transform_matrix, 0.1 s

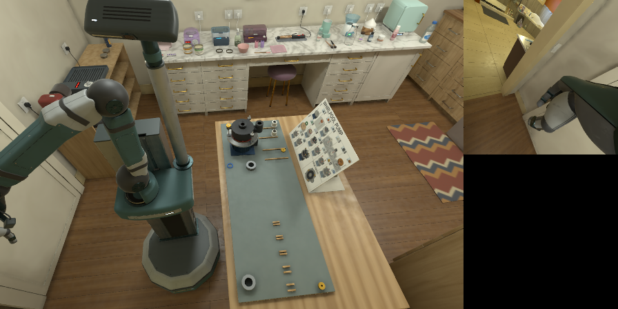R 259 -347 1225, 0 0 -100, 46 -89 0, 15, tips 15 26 125, 15 68 126, 6 44 74. Base. Camera 583 291 1921, -62 10 -78, 16 99 0
matrix: 0.886 0.464 -0.003 0.259 0.464 -0.886 0.002 -0.347 -0.002 -0.003 -1.000 1.225; gripper: 0.015; thumb: 0.015 0.026 0.125; index: 0.015 0.068 0.126; middle: 0.006 0.044 0.074
base: 0.000 0.000 0.000

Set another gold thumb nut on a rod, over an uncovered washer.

matrix: 0.886 0.464 0.000 0.259 0.464 -0.886 0.002 -0.347 0.001 -0.002 -1.000 1.225
base: 0.015 0.000 0.001
